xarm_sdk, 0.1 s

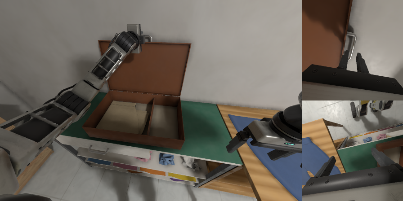R 300 -270 251, 0 0 -100, 0 100 0, 110. L 731 178 473, 100 -2 -5, 5 0 100, 24. Base. Head 10 42. Camera 122 14 580, 73 13 -67, 17 -98 0
right.set_servo_cartesian([299.9, -270.0, 251.4, 180.0, 0.0, -180.0])
right.set_gripper_position(850)
left.set_servo_cartesian([730.9, 177.5, 473.2, 93.1, 0.2, 88.7])
left.set_gripper_position(184)
base.move(0.0, 0.0, 0.0)
head.move(10.0, 42.0)

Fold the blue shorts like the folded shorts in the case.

right.set_servo_cartesian([299.9, -270.0, 251.6, 180.0, 0.0, -180.0])
left.set_servo_cartesian([703.1, 179.8, 473.3, 93.5, 0.3, 88.7])
left.set_gripper_position(208)
base.move(0.0, 0.1, 0.0)
